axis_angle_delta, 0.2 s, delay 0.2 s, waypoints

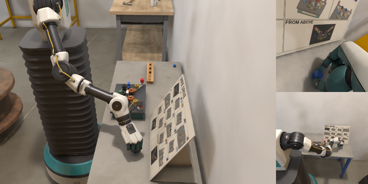R 410 -647 819, 0 0 -100, 52 -85 0, 6, tips 15 30 124, 16 60 125, 7 44 71, -10 40 63, -21 39 56. Base. Camera 373 -1459 1696, 5 82 -57, 100 -6 0

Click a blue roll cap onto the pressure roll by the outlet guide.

position: 0.2 4.0 5.0; rotation: -0.01 0.00 1.00 9.2; gripper: 0.0; thumb: 0.1 1.3 -0.4; index: 0.2 -1.2 -0.4; middle: 0.0 0.0 -0.4; ring: 0.0 0.0 -0.4; little: 0.1 0.1 -0.2
base: 0.0 -0.1 -0.1
